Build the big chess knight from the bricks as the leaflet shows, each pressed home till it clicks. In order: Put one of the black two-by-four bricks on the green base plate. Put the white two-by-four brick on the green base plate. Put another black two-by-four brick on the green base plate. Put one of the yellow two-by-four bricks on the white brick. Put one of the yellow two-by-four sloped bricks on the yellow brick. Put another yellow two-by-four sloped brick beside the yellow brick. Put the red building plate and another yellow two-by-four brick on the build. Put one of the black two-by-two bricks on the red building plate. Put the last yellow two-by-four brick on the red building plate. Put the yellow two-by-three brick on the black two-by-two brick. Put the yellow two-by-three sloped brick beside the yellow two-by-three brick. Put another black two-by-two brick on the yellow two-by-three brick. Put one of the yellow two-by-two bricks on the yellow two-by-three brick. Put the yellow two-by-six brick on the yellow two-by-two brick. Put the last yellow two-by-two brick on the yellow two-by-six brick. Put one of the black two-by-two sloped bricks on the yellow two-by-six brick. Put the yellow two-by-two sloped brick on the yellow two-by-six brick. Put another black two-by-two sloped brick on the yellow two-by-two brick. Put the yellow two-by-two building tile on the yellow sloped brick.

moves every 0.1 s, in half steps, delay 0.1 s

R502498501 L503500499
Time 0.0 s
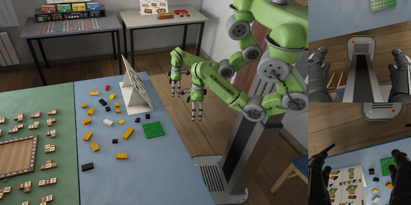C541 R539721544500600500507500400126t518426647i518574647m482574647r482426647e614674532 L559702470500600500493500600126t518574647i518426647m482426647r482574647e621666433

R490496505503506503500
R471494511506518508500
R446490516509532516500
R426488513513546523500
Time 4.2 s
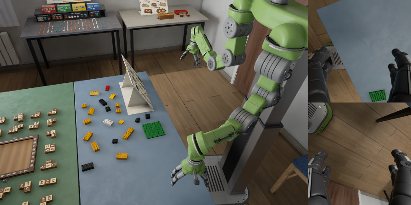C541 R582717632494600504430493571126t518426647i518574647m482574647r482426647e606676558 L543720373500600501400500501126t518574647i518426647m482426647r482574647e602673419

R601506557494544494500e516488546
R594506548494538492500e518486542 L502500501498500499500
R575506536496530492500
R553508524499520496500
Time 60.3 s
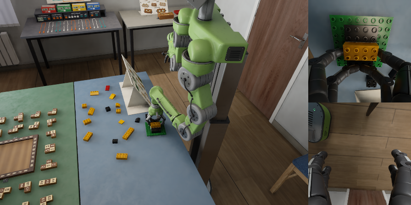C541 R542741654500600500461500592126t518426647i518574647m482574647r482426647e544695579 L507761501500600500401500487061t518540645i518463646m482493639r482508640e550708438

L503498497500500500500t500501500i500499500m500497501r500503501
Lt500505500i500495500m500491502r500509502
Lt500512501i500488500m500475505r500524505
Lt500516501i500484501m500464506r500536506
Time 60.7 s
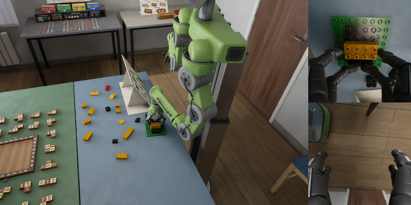C541 R542741654500600500461500592126t518426647i518574647m482574647r482426647e544695579 L507761501500600500401500487071t518545646i518458646m482484642r482516642e550708438

Lt500512501m500467505r500533505
L501496498t500504500i500495500m500478501r500523501
L501480498t500498500i500501500m500489500r500512500
L499462497t500496500
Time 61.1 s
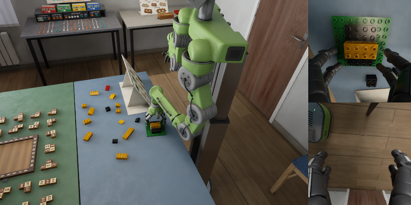C541 R542741654500600500461500592126t518426647i518574647m482574647r482426647e544695579 L507759501500600500401500487092t518555647i518447646m482451646r482549647e550708438

L482446490500494500500t500496500r500502500
L461438478500486500500
Re500502500 L433446461500474500500e489476521
L408464446500464500500
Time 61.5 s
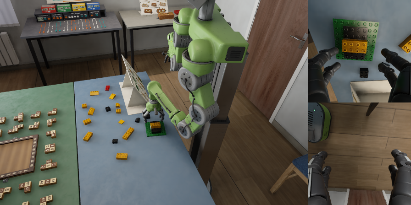C541 R542741654500600500461500592126t518426647i518574647m482574647r482426647e544695579 L500748497500600501403500477087t518551647i518448647m482450647r482551647e549705441

L396476433498458499500
L396480425497456501500
L403482419497454501500
L407484412499450502500
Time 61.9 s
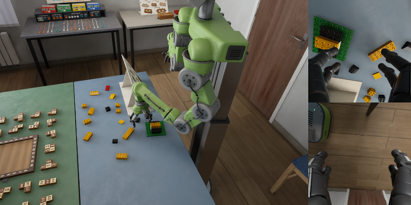C541 R542741654500600500461500592126t518426647i518574647m482574647r482426647e544695579 L479743483501600500414501449087t518551647i518449647m482449647r482551647e543702446

L415486406499448502500
L424486399497448501500
L435486392497446501500
L445488387497446501500
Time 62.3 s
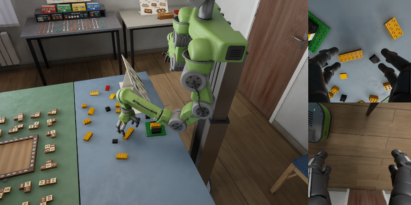C541 R542741654500600500461500592126t518426647i518574647m482574647r482426647e544695579 L463740463501600501439501421087t518551647i518449647m482449647r482551647e534701446

L457490382497446501500
L469492378497446501500
L483492374497446501500
L494494373497448501500
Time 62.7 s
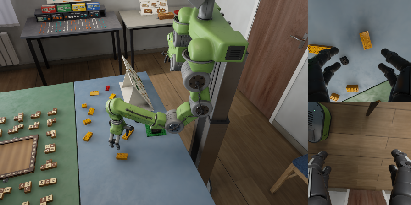C541 R542741654500600500461500592126t518426647i518574647m482574647r482426647e544695579 L456739439500600501473501404087t518551647i518449647m482449647r482551647e528700442

L507496374498448499500
L515498372498450499500
L526500374498452499500
L533502376498454499500
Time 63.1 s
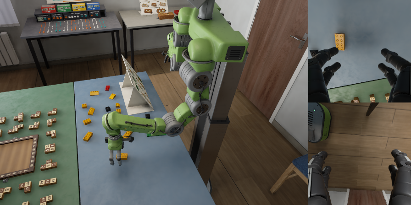C541 R542741654500600500461500592126t518426647i518574647m482574647r482426647e544695579 L458738413500600501508501400087t518551647i518449647m482449647r482551647e526700436

L539506384497458501500
L542510394498462499500
L534512417498470499500
L525514443498480499500
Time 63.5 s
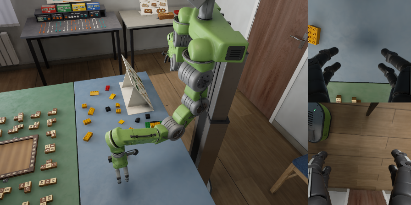C541 R542741654500600500461500592126t518426647i518574647m482574647r482426647e544695579 L465740392500600501534501406087t518551647i518449647m482449647r482551647e527700431

L514510471
L508506490
hold
hold
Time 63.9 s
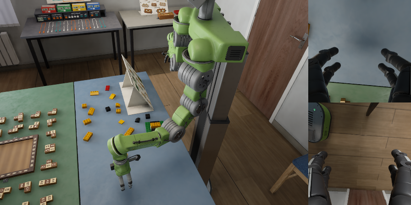C541 R542741654500600500461500592126t518426647i518574647m482574647r482426647e544695579 L467741388500600500538500408087t518551647i518449647m482449647r482551647e527701430

hold
hold
B501498500
B506489500
B513477501
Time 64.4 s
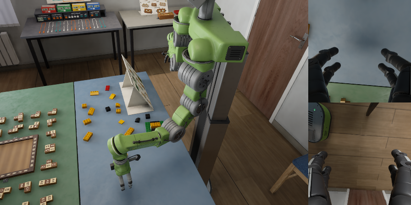C541 R542741654500600500461500592126t518426647i518574647m482574647r482426647e543695581 L467741388500600500538500407087t518551647i518449647m482449647r482551647e526701431

B519464501
B524454501
B528447501
B530444501
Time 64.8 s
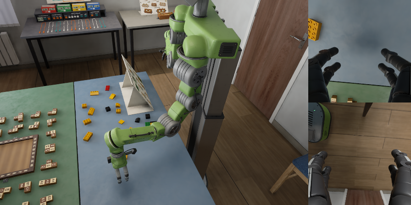C541 R533740670500600500461500592126t518426647i518574647m482574647r482426647e533695598 L459741403500600501538500408087t518551647i518449647m482449647r482551647e517701449

B529445501
B527451501
B522459501
B516470500
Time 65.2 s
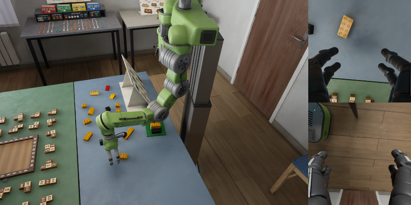C541 R520742692500600500461500592126t518426647i518574647m482574647r482426647e522695618 L446741426500600500538500408087t518551647i518449647m482449647r482551647e506701469

B509482500
hold
hold
hold
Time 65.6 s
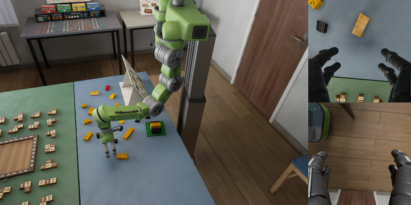C541 R516741698500600500461500592126t518426647i518574647m482574647r482426647e519695622 L443741432500600500539500408087t518551647i518449647m482449647r482551647e503701473

hold
hold
hold
hold
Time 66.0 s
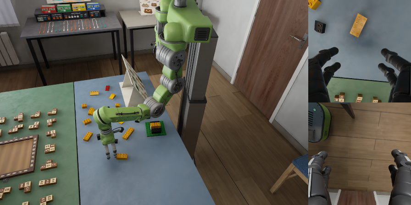C541 R517741697500600500461500592126t518426647i518574647m482574647r482426647e519695623 L443741431500600500539500408087t518551647i518449647m482449647r482551647e503701473

R503498499
hold
hold
L494502517500518500500t500502500i500498500m500497500r500503500
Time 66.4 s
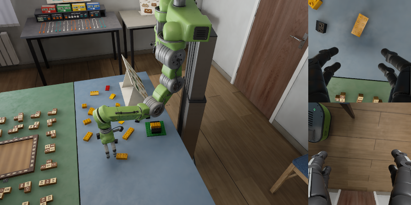C541 R517741698500600500461500592126t518426647i518574647m482574647r482426647e519695623 L443741431500600500539500408087t518551647i518449647m482449647r482551647e503701474

L483504539500540500500t500503500
L472508564500566500500m500497500
L464510581500582500500t500501500
L459512590500592500500i500499500
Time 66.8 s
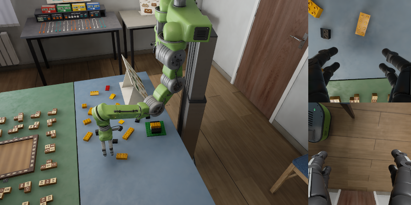C541 R517741698500600500461500592126t518426647i518574647m482574647r482426647e519695623 L439743441501600500505500400091t518554647i518447647m482447647r482553647e503701477

L459514590502594501500
L459514590502594501500
L461512590501592503500
L461512590501592503500
